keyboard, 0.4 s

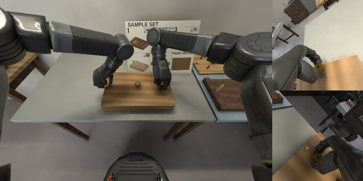R 130 397 338, -1 100 0, 26 0 -97, 19, tips 15 28 124, 24 61 125, 7 63 125, -10 43 56, -22 41 51. L -156 393 338, 0 100 0, 96 0 26, 21, tips 15 -28 124, 24 -62 125, 6 -64 125, -10 -43 56, -22 -42 51. Base. Head 0 43. Camera 472, 0 80 60, 100 0 0

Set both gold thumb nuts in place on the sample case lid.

R> z18 thumb 0 -8 0 index 0 10 0 middle -1 9 0 ring 0 -3 4 little 1 -2 5 L> x15
